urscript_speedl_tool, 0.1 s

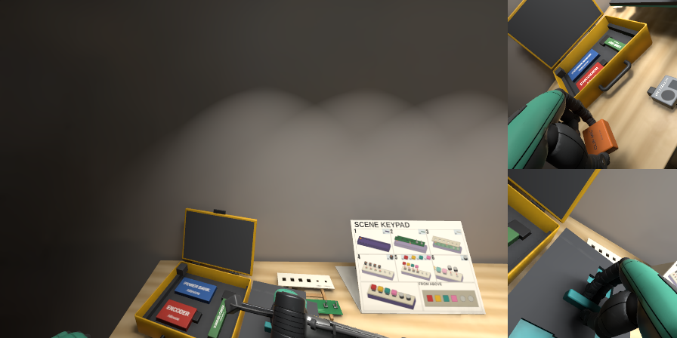R 73 499 296, 1 100 1, 25 -1 97, 8, tips 15 33 124, 24 56 125, 6 57 125, -10 43 56, -22 42 51. L -334 498 192, -2 100 0, -43 -1 -90, 26, tips 15 -16 124, 15 -70 125, 6 -44 63, -10 -43 56, -22 -42 51. Base. Camera 1424, 0 28 96, 100 -1 0

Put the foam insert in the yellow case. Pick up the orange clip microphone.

speedl(in_tool([0.191, -0.036, 0.010, 0.00, 0.00, -1.12]), a=5) # right
rq_move(255) # right
set_thumb([0.000, 0.000, 0.000]) # right
set_index([0.000, 0.000, 0.000]) # right
set_middle([0.000, 0.000, 0.000]) # right
set_ring([0.000, 0.000, 0.000]) # right
set_little([0.000, 0.000, 0.000]) # right
speedl(in_tool([0.004, -0.002, -0.005, 0.01, -0.02, 0.21]), a=5) # left
rq_move(226) # left
set_thumb([0.000, 0.000, 0.000]) # left
set_index([0.000, 0.000, 0.000]) # left
set_middle([0.000, 0.000, 0.000]) # left
set_ring([0.000, 0.000, 0.000]) # left
set_little([0.000, 0.000, 0.000]) # left
set_base([0.000, 0.000, 0.00])
